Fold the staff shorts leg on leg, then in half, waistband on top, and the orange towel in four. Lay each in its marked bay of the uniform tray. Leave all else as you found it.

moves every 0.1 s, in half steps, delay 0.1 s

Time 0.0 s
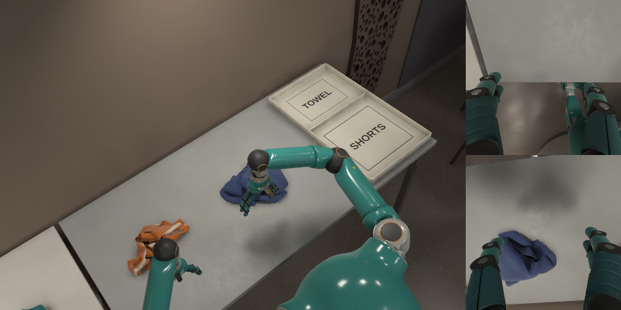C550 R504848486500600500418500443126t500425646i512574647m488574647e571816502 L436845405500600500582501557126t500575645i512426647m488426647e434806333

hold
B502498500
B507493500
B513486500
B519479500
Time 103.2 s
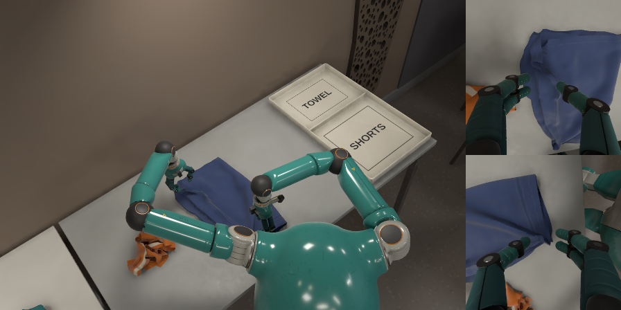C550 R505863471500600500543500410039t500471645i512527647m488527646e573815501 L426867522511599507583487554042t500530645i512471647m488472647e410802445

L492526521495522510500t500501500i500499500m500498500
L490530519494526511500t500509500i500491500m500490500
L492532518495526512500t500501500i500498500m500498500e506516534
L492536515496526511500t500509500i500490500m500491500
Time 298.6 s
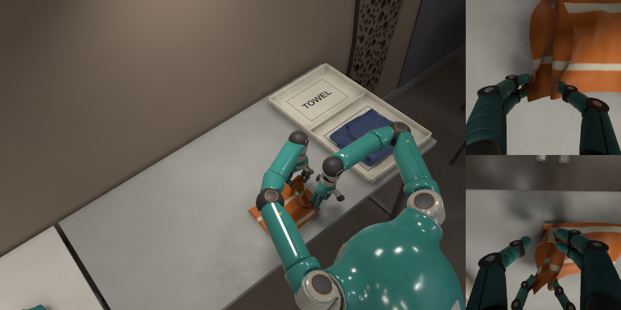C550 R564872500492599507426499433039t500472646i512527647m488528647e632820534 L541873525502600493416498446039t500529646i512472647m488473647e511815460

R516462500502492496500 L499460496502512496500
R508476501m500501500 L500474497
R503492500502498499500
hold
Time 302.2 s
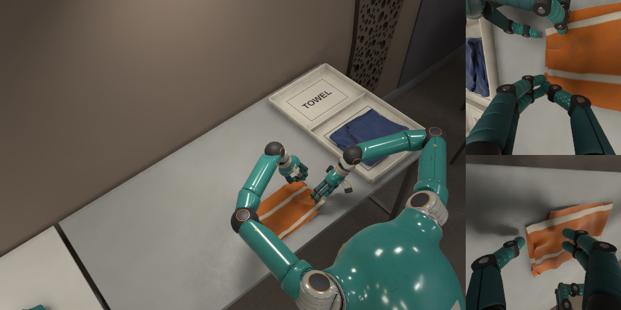C550 R565880510458590487429458443058t500462646i512537647m488537647e663825530 L544869526543589511423543454000t500502643i512497645m488498645e491824449

R502492496 L497500505509532508500t500500499i500500499m500499499
R502492496503500497500t500504499i500497500m500497500 L497500505509534508500t500509502i500493501m500492501
R503492497503500495500t500502500 L498500507509534511500m500493501
R503492497t500504499i500497499m500497499 L497500505509534511500t500509502i500492502m500492502
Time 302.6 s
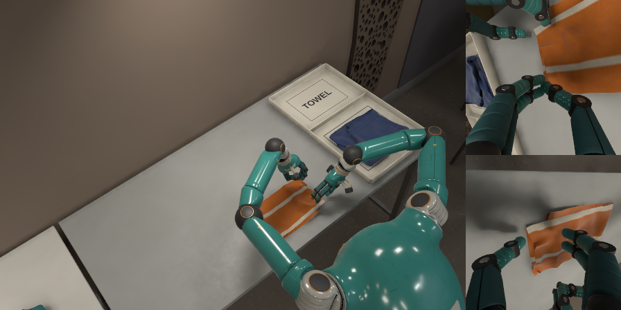C550 R565878510460591489428461442054t500464645i512535647m488536647e662824530 L543869527540591507412541475000t500508645i512493646m488492646e495823452

R503492497502502496500t500501500i500498500m500498500 L497502505508534509500t500506501i500495501m500495501
R502494496505502496500 L497502505508534509500t500505500i500496500m500496500
R502494496505500496500 L498502504509534511500t500504500i500496500m500496500
R502494499502500496500t500504500i500497500m500497500 L497500505509534511500
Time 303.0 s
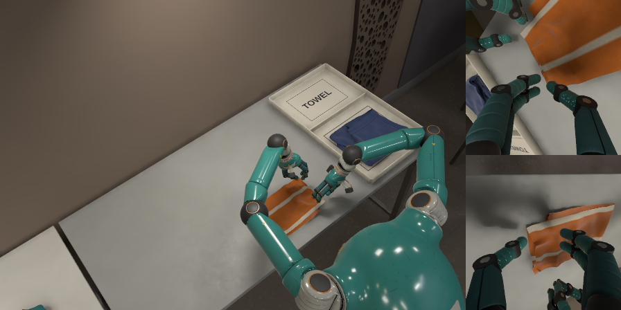C550 R566877509462592491427465442051t500465645i512534647m488534647e661823531 L542869528535593503406535501011t500515645i512487646m488487646e499821455

R502494499502500496500t500502500i500498500m500498500 L498500504508534509500t500503500i500497500m500497500
R502496499502500496500t500504500i500497500m500497500 L498502504509534508500i500498500
R500496497502500496500t500501500i500499500m500499500 L498502504511534509500t500502500i500497500m500498500
R500498497502502496500m500499500 L498502504509534511500m500498500
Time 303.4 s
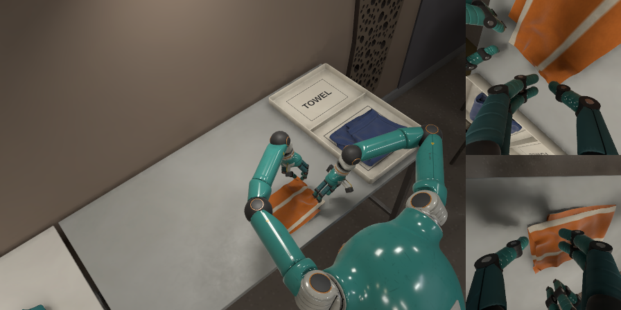C550 R566876508466594492425468442046t500469645i512531647m488531647e659823531 L542869529529596501409527531017t500518645i512484646m488484647e502820457

R502498499503502495500t500501500 L500500503508534509500t500502500i500498500m500497500
R500498500t500500501i500499500m500499500 L500502503507536508500m500498500
R497498500503500497500t500501500 L500502503507536508500t500502500i500498500m500498500
R499500498505500496500t500504499i500497499m500497499 L500502503505536506500
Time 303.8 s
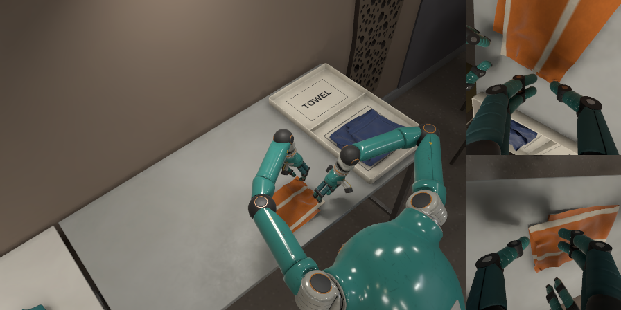C550 R566876508468595494424471442045t500469646i512531647m488531647e657823532 L542870529524597499418521553020t500519645i512482646m488482647e506819458

R499500498503500495500t500501500i500499500m500499500 L498502501504536505500t500502500i500498500m500498500
R497500500502500496500i500499500m500499500 L500502503503536503500
R497500500502502496500t500499500i500501500m500501500 L498504504503534503500t500502500i500498500m500498500
R497500500502502496500i500499500m500499500 L500504503503536503500
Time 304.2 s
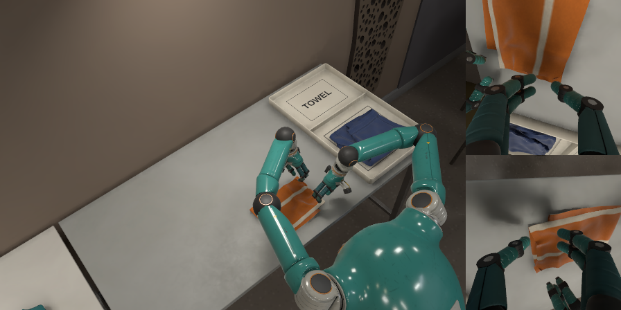C550 R566876508471596496423475442042t500470646i512530646m488530646e654823533 L541870530521598495434518573024t500521645i512480647m488480647e510819460

R496500498502500496500t500501500i500500501m500500501 L500504503504536505500t500502500i500498500
R496500495505500496500t500504499i500497500m500497500 L500504503504536505500t500501500m500499500
R497500497505500496500t500501500i500498500m500498500 L500504503503536503500t500502500i500498500m500498500
R496500498502500496500t500504499i500497499m500497499 L501504502503536503500t500501500i500499500
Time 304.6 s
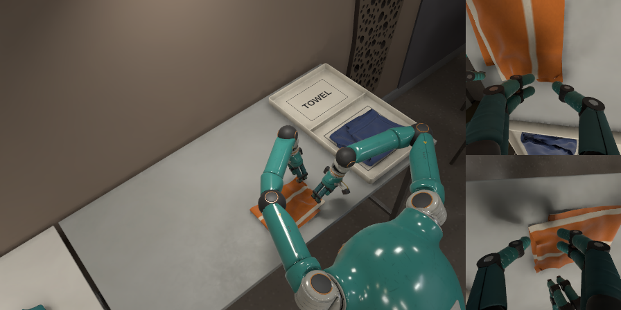C550 R565876508474597499422478441039t500472645i512528647m488528647e651823533 L541871530517598492456514589027t500523645i512478647m488479647e515818462

R496500498502502496500t500499500i500499500m500499500 L501506502504536505500t500502500i500498500m500498500
R495500497502502496500t500503500i500497500m500497500 L500506503504536505500t500501500i500499500
R495500497502500496500t500499500i500501500m500501500 L500504503503536503500t500502500i500498500m500499500
R496500498503500495500t500503500i500498500m500498500 L501504502503536503500t500501500i500499500m500499500
